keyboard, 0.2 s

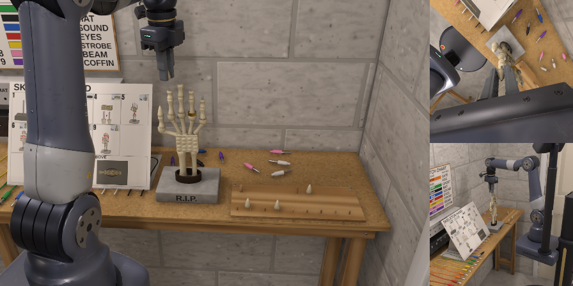R -120 330 909, 2 100 0, 49 -1 87, 14. Base. Camera 674, 0 50 87, 100 1 0

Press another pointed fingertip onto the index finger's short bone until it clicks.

> d4 f8 s2 k1 x14
